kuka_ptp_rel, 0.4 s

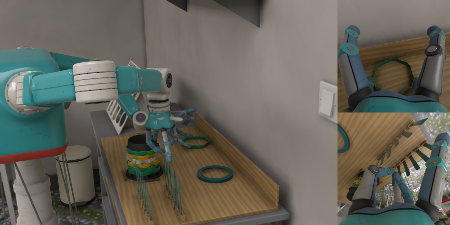R joints 81 90 -81 123 -82 77 55, 373 -364 1005, 1 0 -100, -100 10 -1, 0, tips 0 -9 119, 92 0 112, 0 4 117, -92 0 112. L joints 73 30 -106 76 -36 -47 -88, 649 68 902, 90 -42 -14, -21 -69 70, 126, tips 0 82 117, 83 0 117, 0 -85 116, -85 0 116. Torso joints 474. Base. Camera -1 -1533 1492, 31 91 -29, 94 -34 -4

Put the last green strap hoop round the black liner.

R: GRIP(17.2)
R: SET_thumb({thumb_x 0.0, thumb_y -6.0, thumb_z 3.7})
R: SET_index({index_x 1.5, index_y 0.0, index_z -2.1})
R: SET_middle({middle_x 0.0, middle_y 9.8, middle_z 6.2})
R: SET_ring({ring_x 0.2, ring_y 0.0, ring_z 0.3})
L: SET_thumb({thumb_x 0.0, thumb_y -1.8, thumb_z 1.1})
L: SET_index({index_x -2.6, index_y 0.0, index_z 1.4})
L: SET_middle({middle_x 0.0, middle_y 1.7, middle_z 1.0})
L: SET_ring({ring_x 2.6, ring_y 0.0, ring_z 0.9})
